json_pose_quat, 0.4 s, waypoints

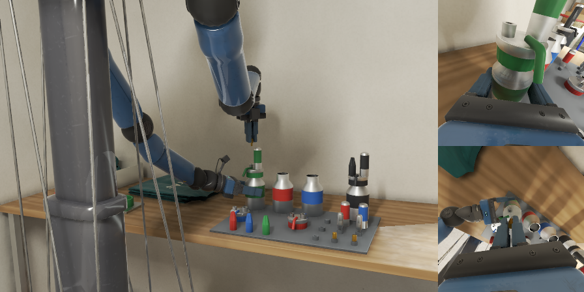R 658 -13 1101, 6 3 -100, 76 -65 3, 11. L 650 -28 916, 65 -71 -26, -74 -68 1, 71. Base. Camera -775 -730 1338, 85 51 -16, 51 -86 -3
{"right": {"position": [0.658, -0.013, 1.101], "rotation": [0.000, 0.908, 0.417, 0.034], "gripper": 0.011}, "left": {"position": [0.650, -0.028, 0.916], "rotation": [0.247, 0.728, -0.317, 0.556], "gripper": 0.071}, "base": [0.000, 0.000, 0.000]}

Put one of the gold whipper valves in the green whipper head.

{"right": {"position": [0.658, -0.010, 1.046], "rotation": [-0.004, 0.907, 0.421, 0.000], "gripper": 0.006}, "left": {"position": [0.649, -0.029, 0.917], "rotation": [0.248, 0.727, -0.317, 0.556], "gripper": 0.060}}
